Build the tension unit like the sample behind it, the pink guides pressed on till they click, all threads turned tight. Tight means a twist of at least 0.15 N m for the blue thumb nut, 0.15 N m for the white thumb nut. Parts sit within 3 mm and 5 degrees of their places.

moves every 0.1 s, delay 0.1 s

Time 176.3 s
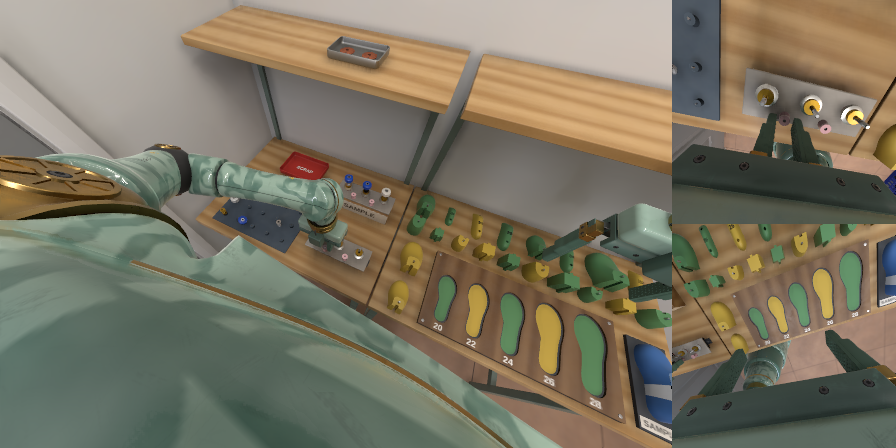C560 R600585277500600500584500446110e628528210 L491642316500600500590500456017e420575325 E532559

hold
L500500500
L500502500
L500505500
L500507500
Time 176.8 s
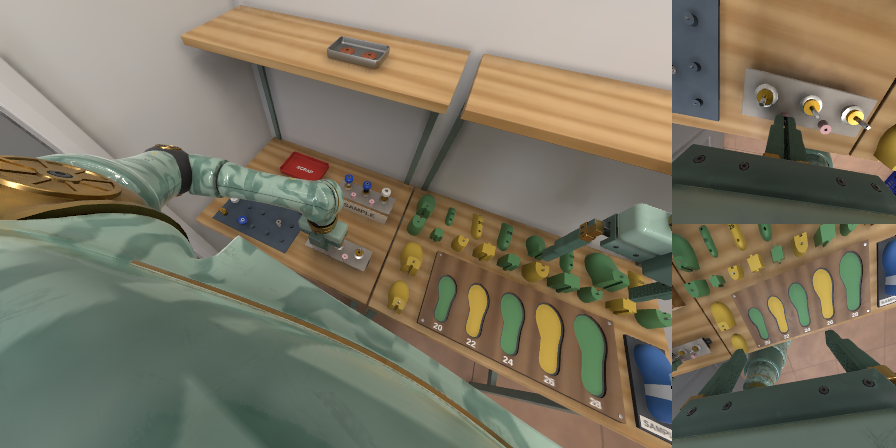C560 R600585277500600500584500446110e628528210 L491642316500600500590500456004e420575324 E532559

L499507500
L499509500
L499512500
hold
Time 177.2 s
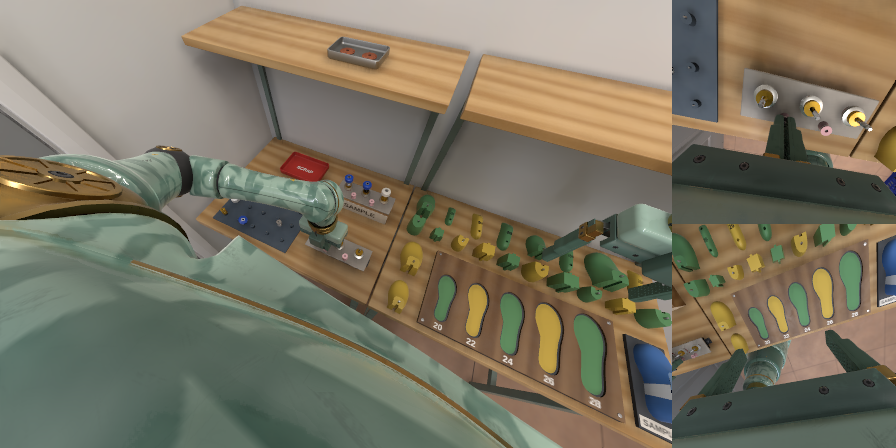C560 R600585277500600500584500446110e628529211 L491643317500600500590500456004e420575325 E532559

L499512500
hold
L499511500
L499507500
L499502500
L499498500
L500496500
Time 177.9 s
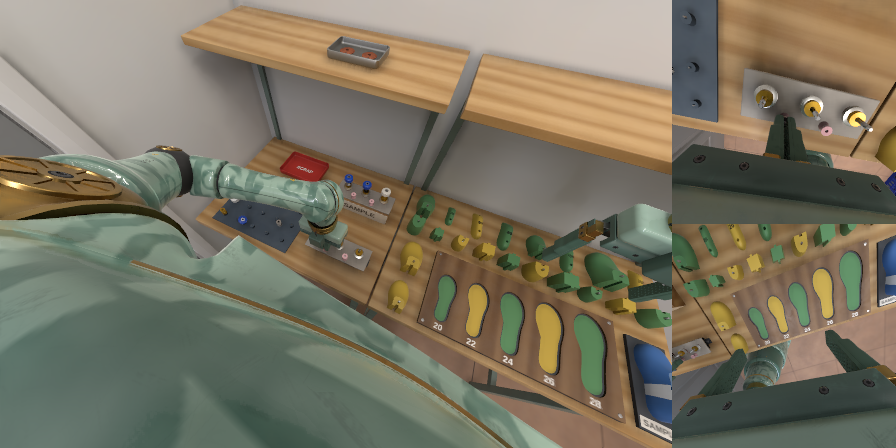C560 R599585277500600500584500446110e627528210 L491643316500600500590500456004e420575324 E532559

L500496499
hold
hold
L500499500
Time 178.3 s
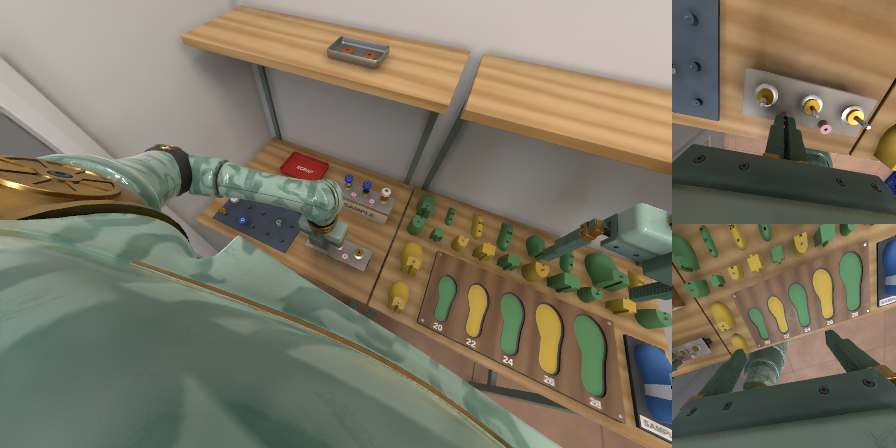C560 R600585277500600500584500446110e628528210 L491642316500600500590500456004e420575324 E532559

L499498500
L494494502
L486491506500500500522
L472493512
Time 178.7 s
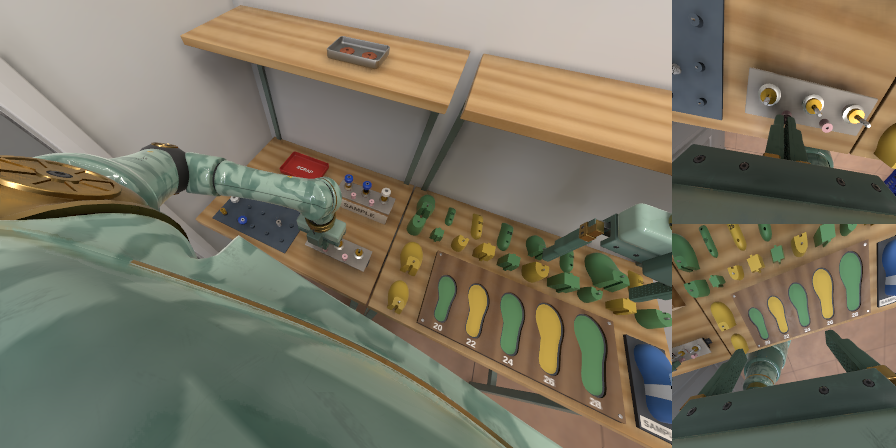C560 R599585277500600500584500446110e627528210 L488640318500600500590500456019e417572325 E532559

L461498516
L453501519
L451502520
L450502521
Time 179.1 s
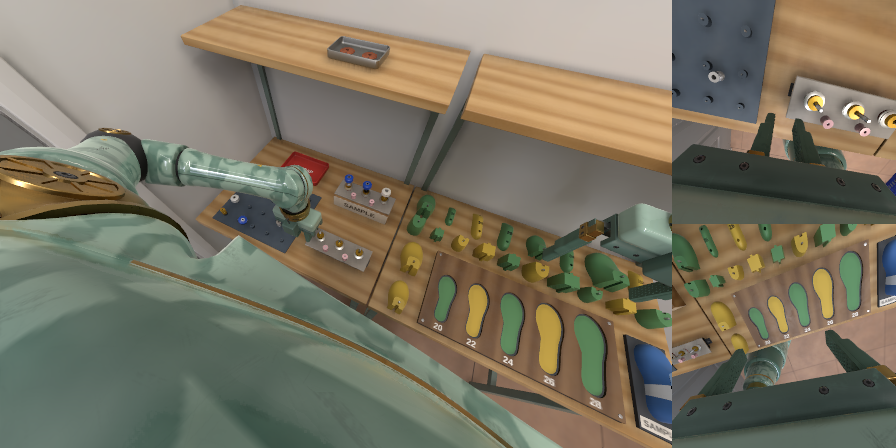C560 R600585277500600500584500446110e628528210 L473640324500600500590500456026e406565322 E532559

L450502521
L450502521
L450502521
L450502520
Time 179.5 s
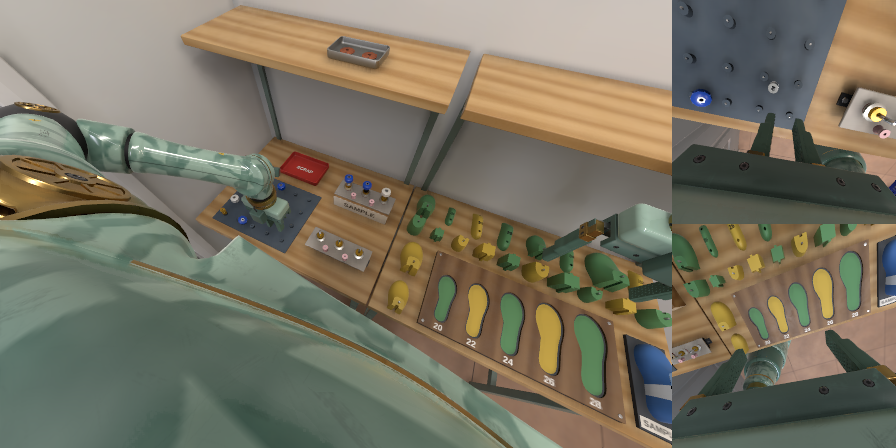C560 R600585277500600500584500446110e628529210 L449641334500600500590500456026e390548316 E532559

L450502520
L450502521
L450502521
L451502520
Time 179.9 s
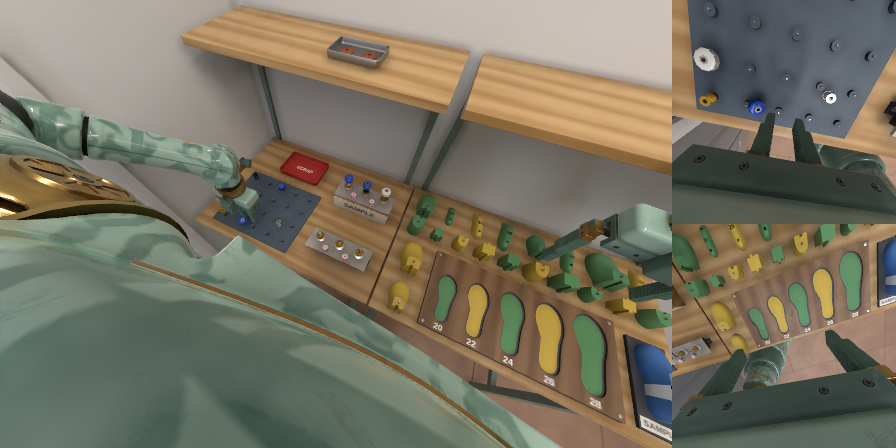C560 R600585277500600500584500446110e628529210 L428642343500600499590500456026e385537312 E532559

L452502520
L456502518
L463503515501501500500
L474505510
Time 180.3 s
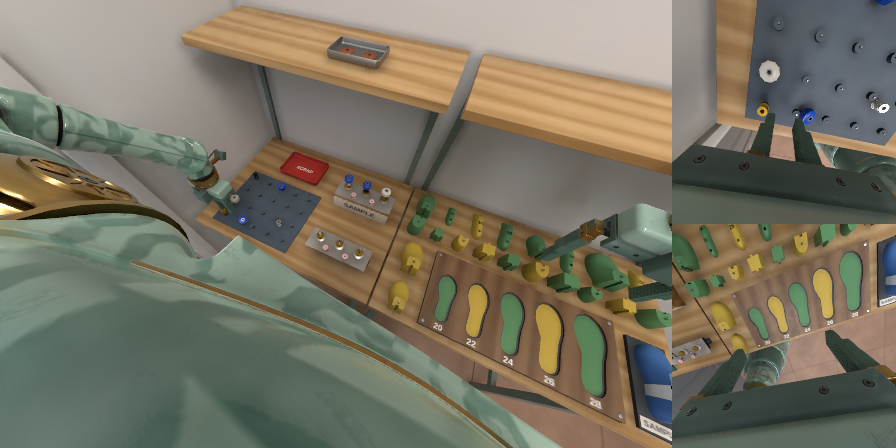C560 R600585277500600500584500446110e628528210 L412643350500600500590499456026e384534310 E532559

L484506506501500501500
L493504503
L498501501
hold
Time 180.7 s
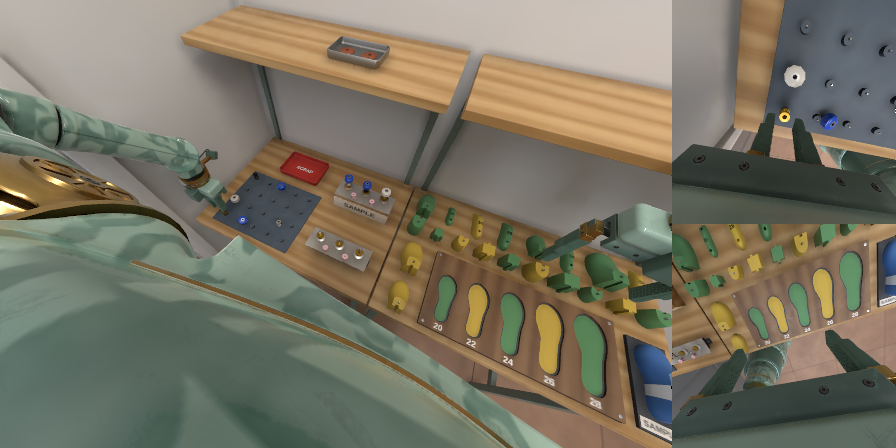C560 R600585277500600500584500446110e628529210 L406645352500600500590500455026e384534310 E532559

hold
hold
L500506500
L501512500
L501515500
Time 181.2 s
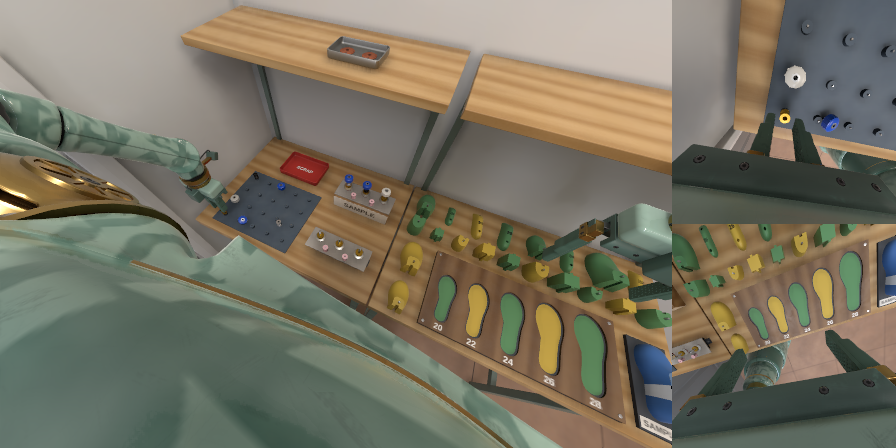C560 R600585277500600500584500446110e628528210 L406646352500600501590501456026e384535311 E532559

L500513500
L500509499
L499505499500500500500
L500503500
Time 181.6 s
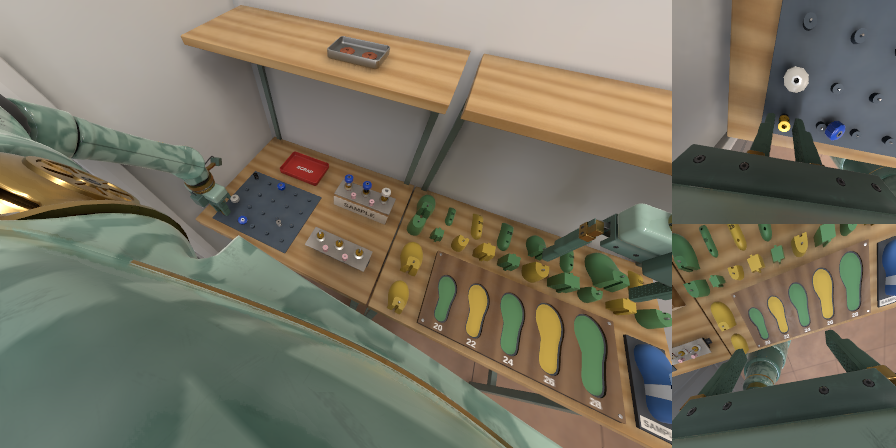C560 R600585277500600500584500446110e628528210 L406651352500600500590501455026e385540312 E532559

hold
hold
L500499500500500500483
hold
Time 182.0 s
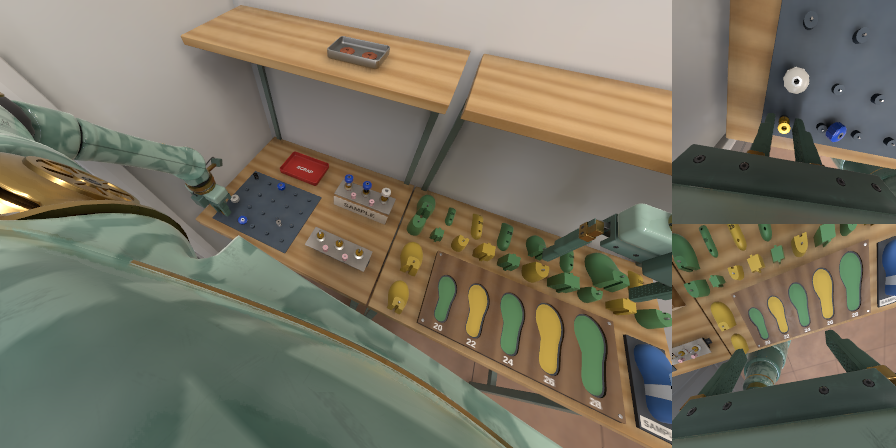C560 R600585277500600500584500446110e628528210 L406652352500600500590500455015e386540312 E532559

hold
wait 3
L502491498
L508482496
L524481491
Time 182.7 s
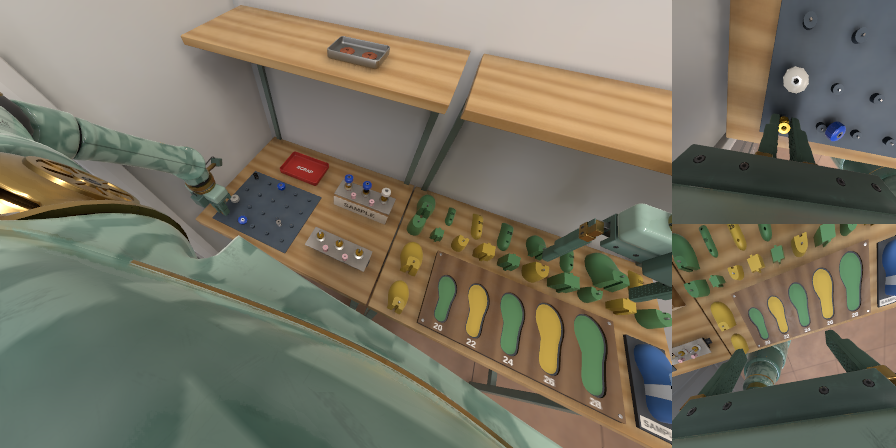C560 R600585276500600500584500446110e628528210 L407649352500600500590501455015e385537311 E532559

L539486485
L549489482
L552490481
L552491481
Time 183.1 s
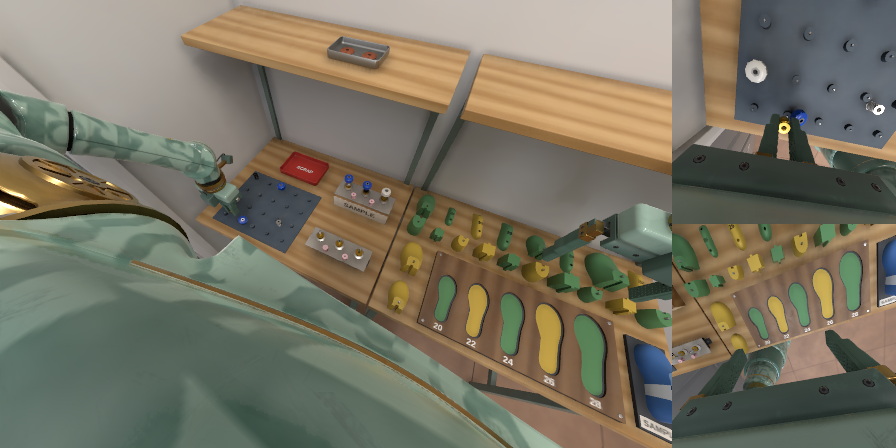C560 R600585277500600500584500446110e628528210 L423643346499600501589501455014e385538312 E532559

L552492481
L552492481
L553491480
L552491480e519525514
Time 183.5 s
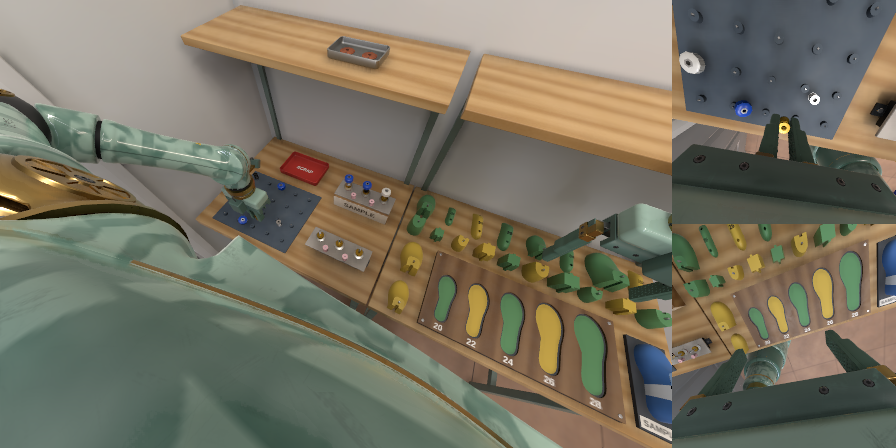C560 R600585277500600500584500446110e628528210 L442641339499600501589501455014e388544314 E532559

L552491480
L552491481
L552492481
L552492481
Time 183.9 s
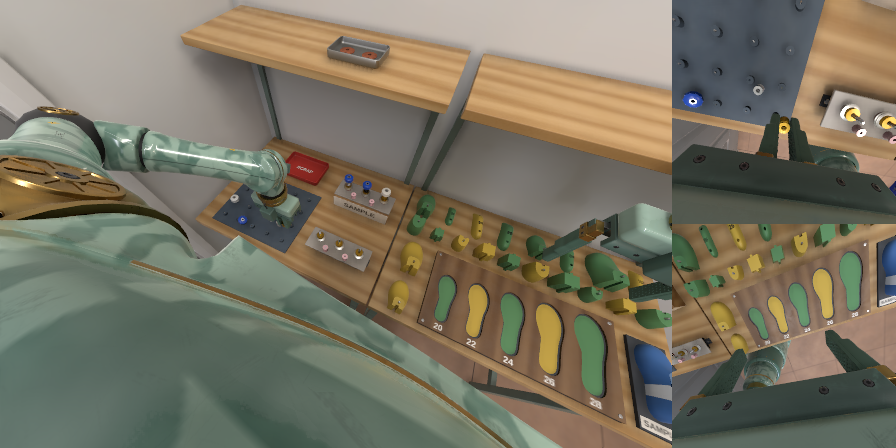C560 R599584277500600500584500446110e628528210 L464637331499600501589501455014e398556320 E532559

L552491480
L552491480
L552491481
L552491481
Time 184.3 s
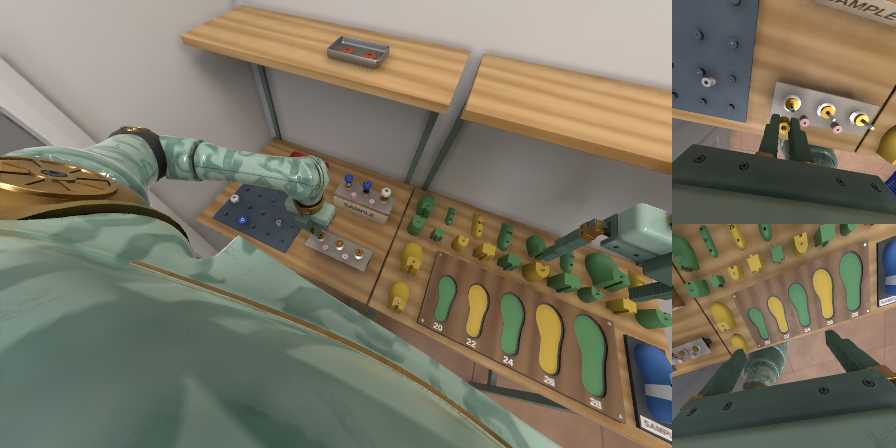C560 R599584277500600500584500446110e628528210 L486633323499600501589501455014e415568326 E532559

L551492481
L546496482
L539501485
L526507490
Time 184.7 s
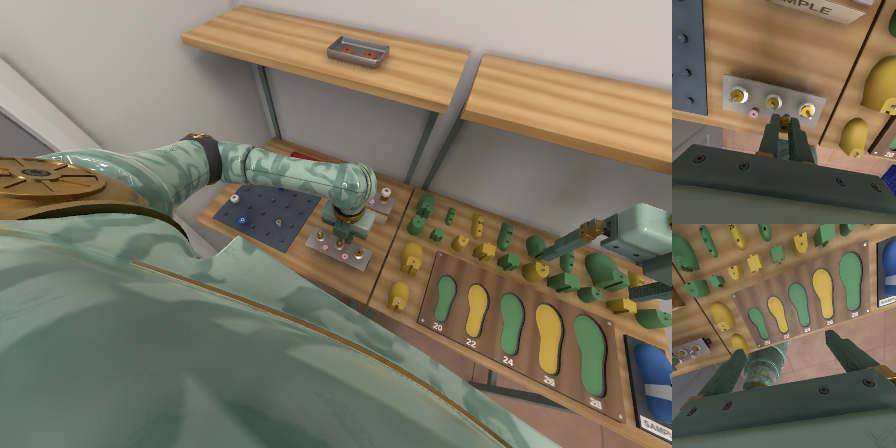C560 R599584277500600500584500446110e627528210 L507630315499600501590501455014e437574330 E532559

L514509495
L504507498
hold
hold
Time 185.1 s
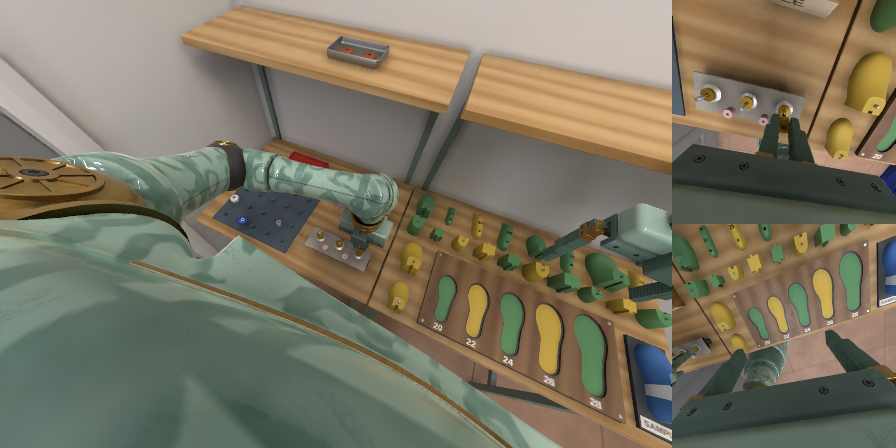C560 R599584277500600500584500446110e628528210 L515633312500600500590501455014e445577329 E532559

L500499499
L500500499
L500502499
L500504500
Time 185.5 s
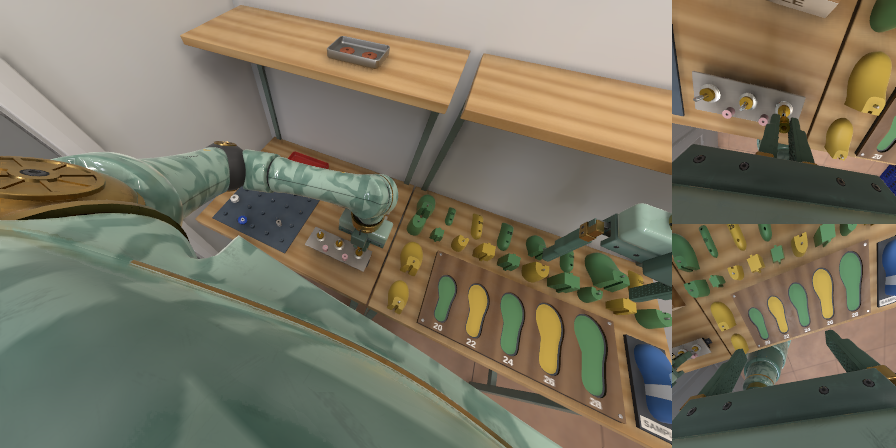C560 R599584277500600500584500446110e627528210 L515633312500600500590500455014e445577329 E532559

L500505500
L500505500
L499505500499500499500
L499505500499500498500
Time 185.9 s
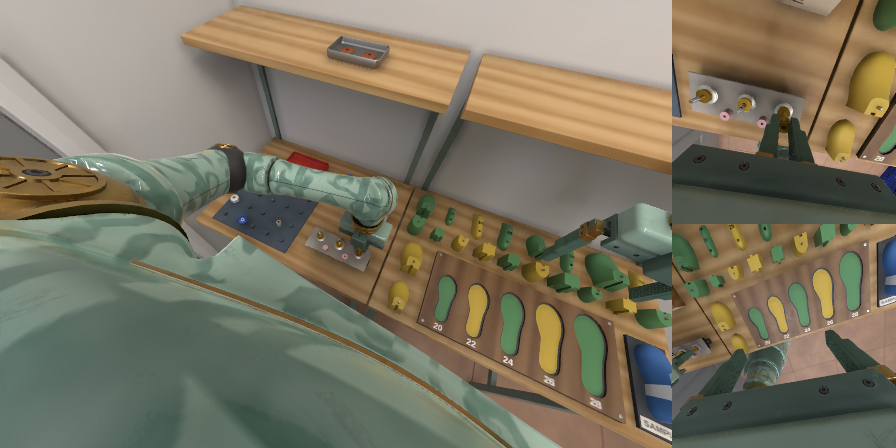C560 R599585276500600500584500446110e628528210 L515635312500600500590500455014e445578328 E532559

L499505500499500497500
L499505500499500497500
L499505500499500498500
L499505500
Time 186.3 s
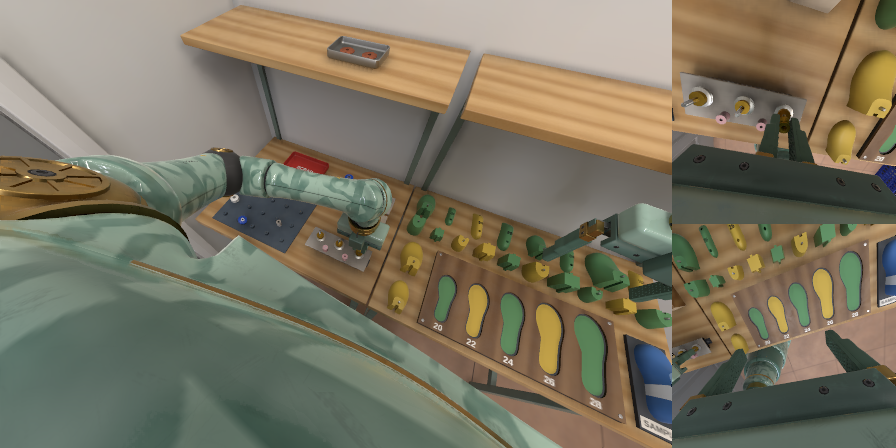C560 R599584277500600500584500446110e628528210 L515638312504600498589496455014e442580327 E532559

L499505500501500501500
L500505500501500502500
L500505500502500503500
L500505500502500503500
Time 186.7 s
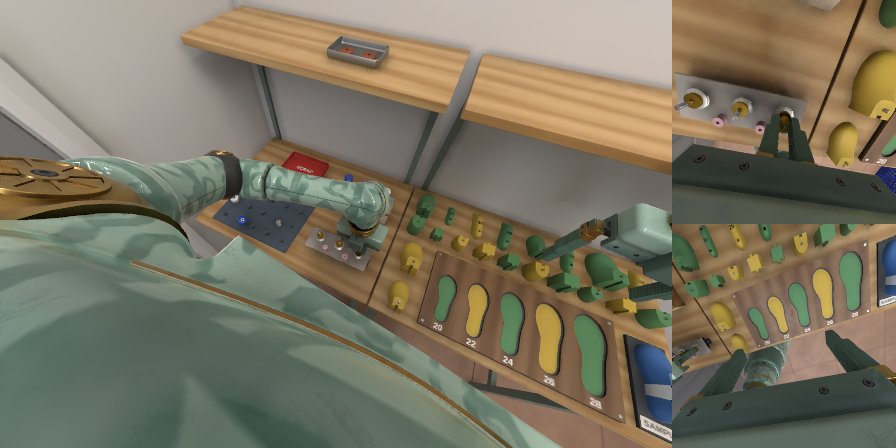C560 R599584277500600500584500446110e628528210 L515640312502600499589498455014e443580327 E532559

L500503499
L500502499500500501510
L500501499500500500508
L500500500
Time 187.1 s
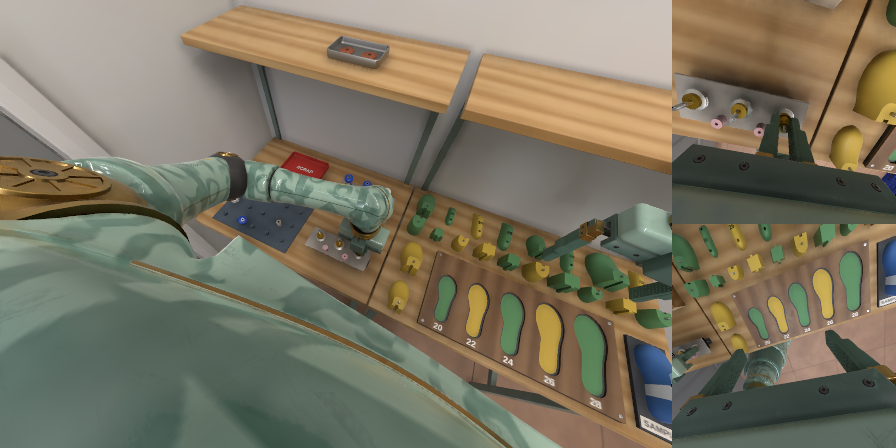C560 R599584277500600500584500446110e627528210 L515642312500600500590501455019e444581326 E532559

hold
hold
hold
L500490500
L498479501500500500504
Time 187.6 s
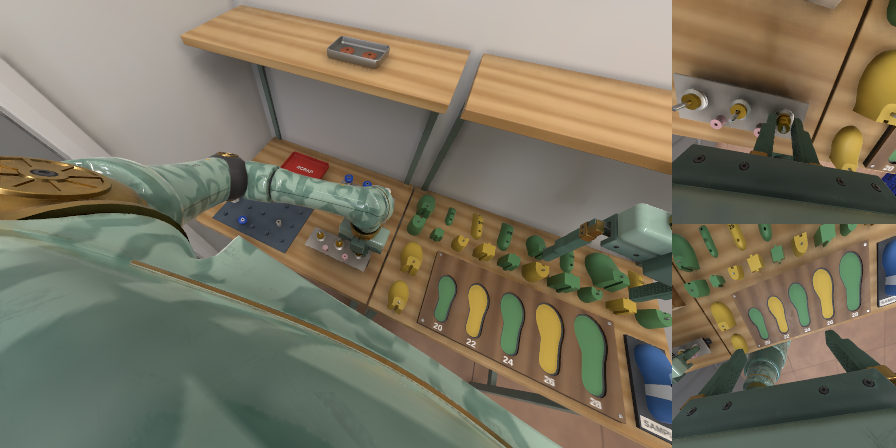C560 R599584277500600500584500446110e628528210 L515641312500600500590500455022e444580327 E532559

L491471506
L482471514
L472482525
L464496532
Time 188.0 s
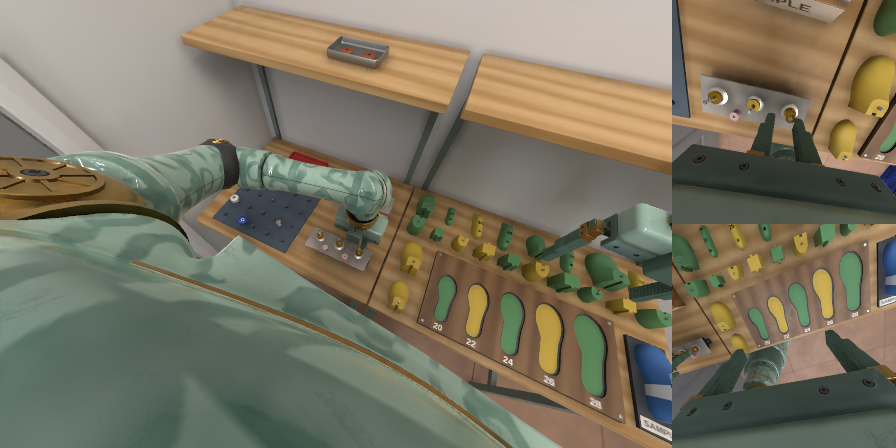C560 R599585277500600500584500446110e627528210 L510630316500600501589500455026e437573331 E532559

L459504535e457491495
L459506536
L459507536
L459506536
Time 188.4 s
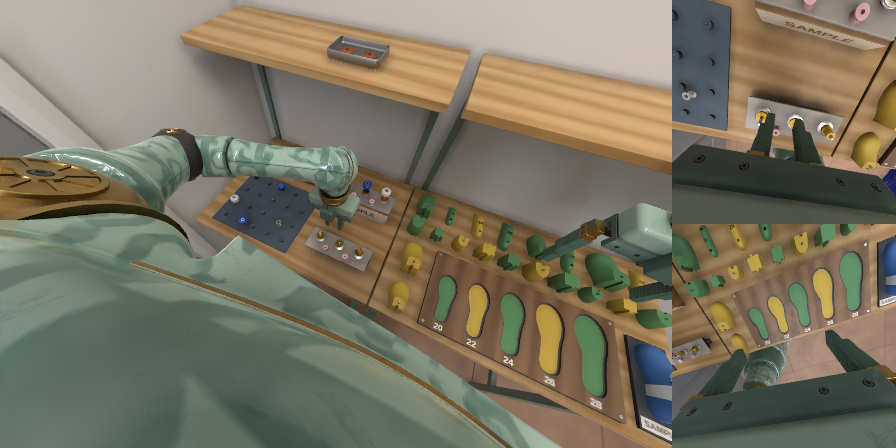C560 R599584276500600500584500446110e628528210 L494632331500600500589500455026e420568329 E532559

L459506536
L459506536
L459507535
L459506535
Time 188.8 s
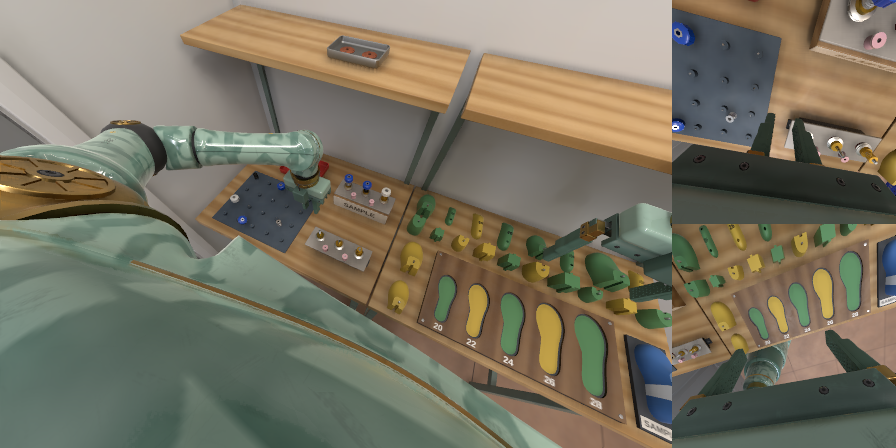C560 R599584276500600500584500446110e628528210 L476634347500600500590500455026e408562325 E532559

L459506535
L459506536
L459506536
L459506536
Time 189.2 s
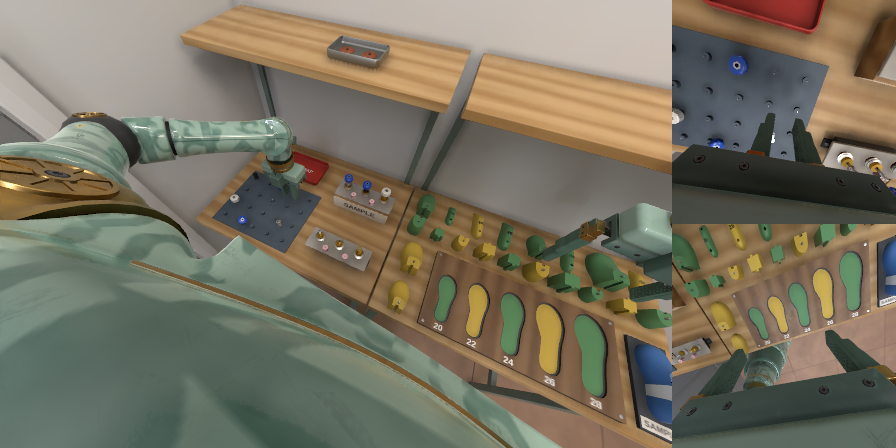C560 R599584276500600500584500446110e628528210 L461637360500600500590500456026e403558324 E532559

L459506535
L459506535
L460506535
L461506535
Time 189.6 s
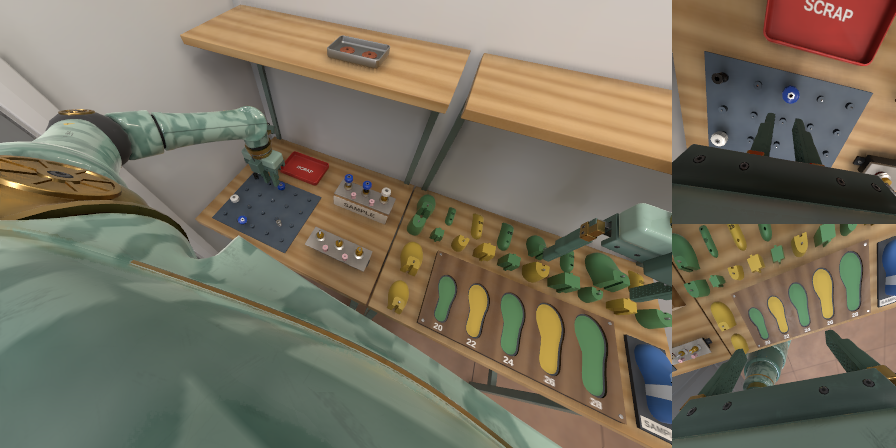C560 R599584276500600500584500446110e628528210 L444640375500600500590500455026e401557323 E532559

L465506531
L470507527
L479507519
L488507511
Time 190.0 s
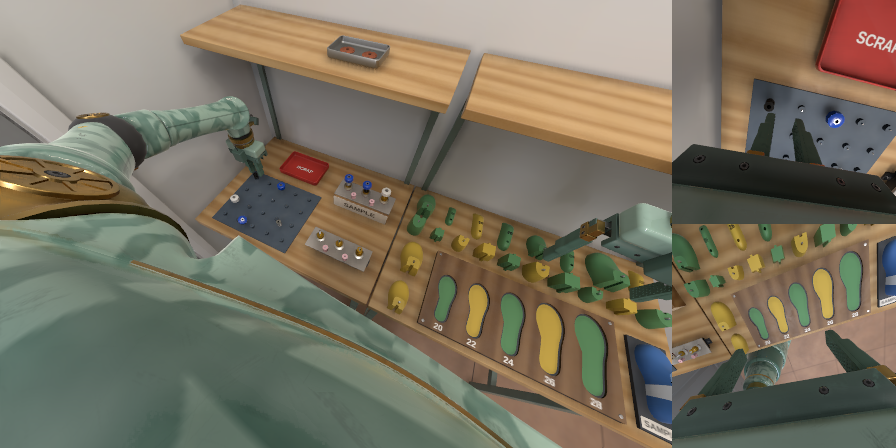C560 R599584276500600500584500446110e628528210 L428643389501600500590499456026e408561326 E532559

L495504505
hold
hold
hold
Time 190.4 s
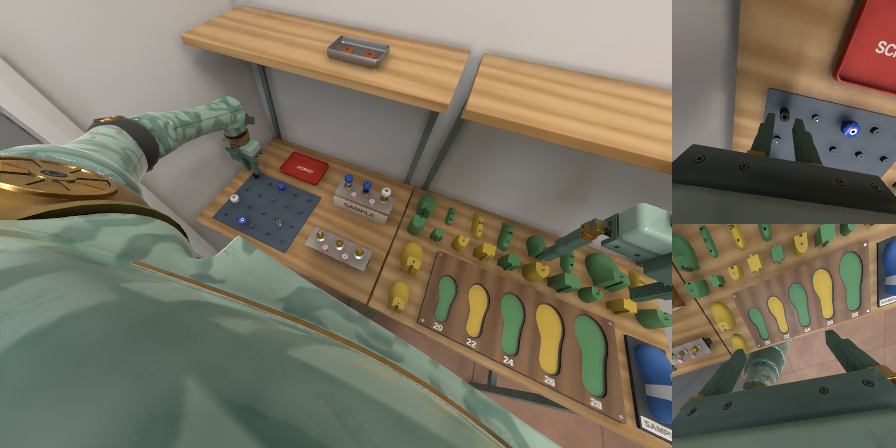C560 R599584276500600500584500446110e628528210 L425645391500600500590500455026e409562326 E532559

hold
hold
L500506499
L500512499
